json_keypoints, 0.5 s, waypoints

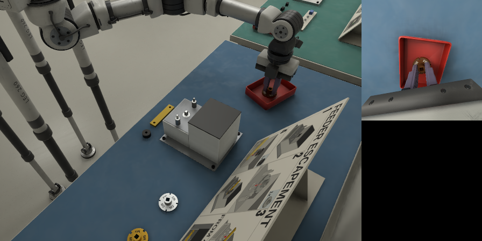R 864 173 24, -1 0 -100, 97 -24 -1, 18. Camera 895 -548 660, -30 59 -75, 92 39 -5
{"arm": {"points": [865.0, 172.4, 144.3, 845.4, 177.0, 24.5, 882.2, 168.1, 24.1]}}

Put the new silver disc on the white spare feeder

{"arm": {"points": [865.0, 172.4, 149.3, 838.6, 178.6, 29.5, 888.9, 166.4, 29.0]}}
